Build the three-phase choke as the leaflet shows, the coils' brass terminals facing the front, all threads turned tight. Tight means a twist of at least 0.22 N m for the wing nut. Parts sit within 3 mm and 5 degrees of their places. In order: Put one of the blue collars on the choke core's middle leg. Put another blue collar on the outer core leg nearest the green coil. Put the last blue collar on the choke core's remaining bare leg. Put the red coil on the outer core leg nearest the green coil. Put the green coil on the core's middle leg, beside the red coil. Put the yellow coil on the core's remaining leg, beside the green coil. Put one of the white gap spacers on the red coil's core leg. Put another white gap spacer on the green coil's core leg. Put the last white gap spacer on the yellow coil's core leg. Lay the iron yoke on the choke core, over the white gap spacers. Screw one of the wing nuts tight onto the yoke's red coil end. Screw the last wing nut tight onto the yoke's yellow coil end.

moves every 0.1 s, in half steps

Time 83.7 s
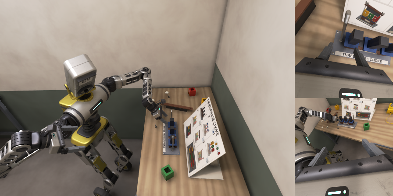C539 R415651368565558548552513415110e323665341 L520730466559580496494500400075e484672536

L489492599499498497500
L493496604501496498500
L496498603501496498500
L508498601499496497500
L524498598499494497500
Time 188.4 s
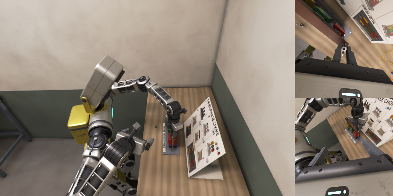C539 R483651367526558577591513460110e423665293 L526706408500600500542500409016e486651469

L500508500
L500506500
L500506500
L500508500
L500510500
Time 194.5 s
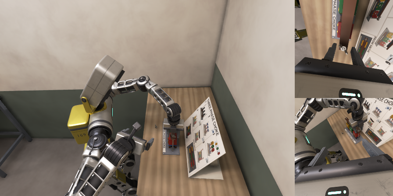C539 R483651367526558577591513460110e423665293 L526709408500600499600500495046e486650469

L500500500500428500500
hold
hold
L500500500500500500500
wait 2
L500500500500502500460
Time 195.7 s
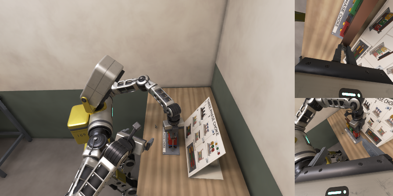C539 R483651367526558577591513460110e423665293 L525709408500600500599500510015e486650468

L502500501500612500500
L502500501500618500500
L502500501501620498500
L502500501501620498500
L502500501500620500500
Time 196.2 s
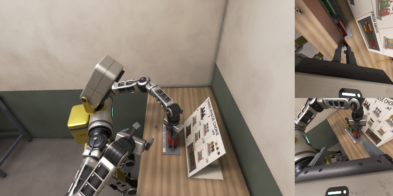C539 R483651367526558577591513460110e423665293 L525709408500600500556500417015e487653469

L502500501498620499500
L502500501498620499500
L503500499500620500500
L503500499500620500500
L503500499498620499500
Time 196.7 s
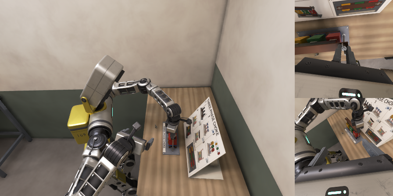C539 R483651367526558577591512460110e423665293 L525710408499600500450500413015e487655469

L503500499498620499500
L503500499498620499500
L503500499498622499500
L503500499498622499500
L503500499498620499500
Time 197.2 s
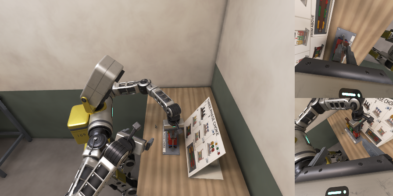C539 R483651367526558577591513460110e423665293 L525710408500600500400500507015e487657469

L503500499500620500500
L503500499500620500500
L503500499498620499500
L501500498498620499500
L500500500498620499500
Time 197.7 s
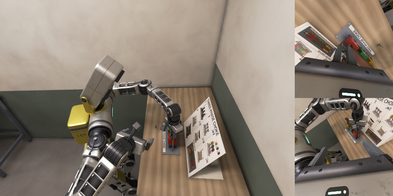C539 R483651367526558577591513460110e423665293 L525710408500600500462500593015e487658469

L500500500500620500500
L500500500500622500500
L502500501500622500500
L502500501500612500500
L502500501500570500500
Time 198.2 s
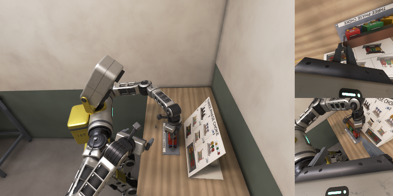C539 R483651367526558577591513460110e423665293 L525710408500600500565500576015e488659469

L502500501500526500500
hold
hold
L502500501500450500531
L502500501500400500500
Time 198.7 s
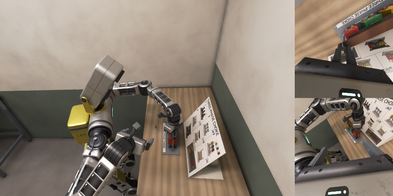C539 R483651367526558577591513460110e423665293 L525710408500600500564500577019e488659469

L500500500500380500500
L498500499500380500500
L500500500500380500500
L500500500500380500500
L500500500500380500500
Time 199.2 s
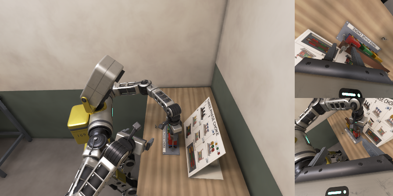C539 R483651367526558577591513460110e423665293 L526710408500600500459500591046e487658469

L500498500500380500500
L500498500500380500500
L500500500500380500500
L500500500500380500500
L500500500500380500500
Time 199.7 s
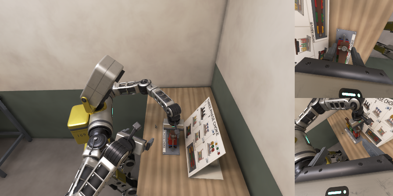C539 R483651367526558577591513460110e423665293 L526709408500600500400500503046e487657469

L500500500500380500500
L500500500500380500500
L500500500500380500500e497488501
L498500499500380500500
L498500499500380500500
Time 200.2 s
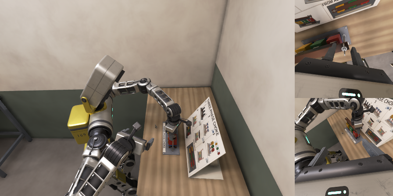C539 R483651367526558577591513460110e423665293 L526710408500600500453500412046e487655469

L500500500500380500500
L502498501500380500500
L500500500500380500500
L500500500500380500500
L500500500500380500500
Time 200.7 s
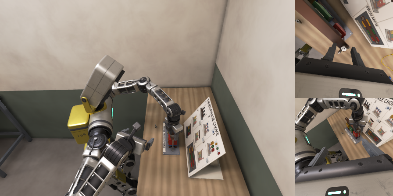C539 R483651367526558577591513460110e423665293 L526709408500600500559500419046e487653469

L500500500500380500500
L500500500499380502500
L500500500499380502500
L500500500500388500500
L500498500500430500500
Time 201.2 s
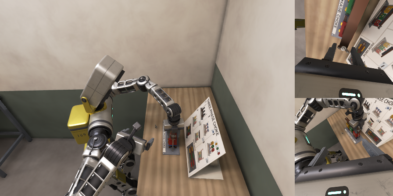C539 R483651367526558577591513461110e423665293 L526709408500600500599500515046e486650468

L500500500500474500500
L500500500
hold
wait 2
L500500500500502500460
L500500500500502500460
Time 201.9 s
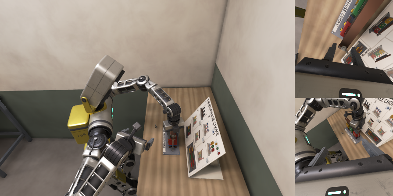C539 R483651367526558577591513460110e423665293 L526709408500600500597500526046e486650468

L500500500500502500460
L502500501500504500481
hold
L502500501500510500500
L502500501500548500500
